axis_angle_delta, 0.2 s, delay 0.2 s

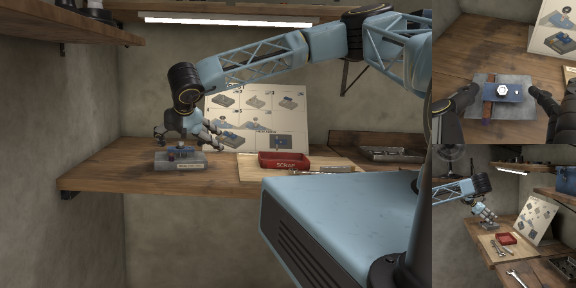R 808 257 86, 70 -5 -71, -8 -100 0, 101, tips 0 -63 176, 30 123 158, 0 62 178, -30 125 157. Base. Camera -182 380 326, 94 -23 -24, -23 -97 4

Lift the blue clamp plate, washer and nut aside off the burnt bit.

position: 0.0 0.1 -0.4; gripper: 10.6; thumb: 0.0 -0.3 0.0; index: 0.0 0.2 -0.1; middle: 0.0 0.1 0.0; ring: 0.0 0.0 0.0
base: 0.0 0.0 0.0
